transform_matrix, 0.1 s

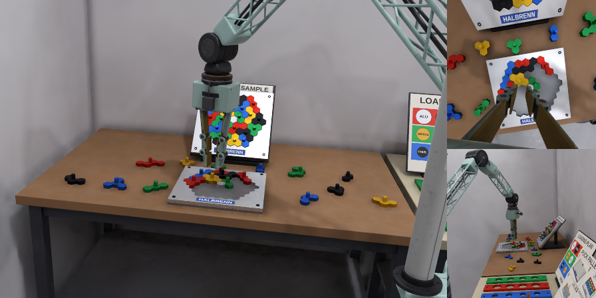R 518 672 91, 0 0 -100, -31 -95 0, 26. Base. Camera -824 518 609, 94 9 -34, 11 -99 5
matrix: 0.951 -0.309 -0.001 0.518 -0.309 -0.951 -0.004 0.672 0.000 0.004 -1.000 0.091; gripper: 0.026
base: 0.000 0.000 0.000

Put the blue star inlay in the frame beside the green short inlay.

matrix: 0.940 -0.342 -0.001 0.509 -0.342 -0.940 -0.004 0.733 0.000 0.004 -1.000 0.090
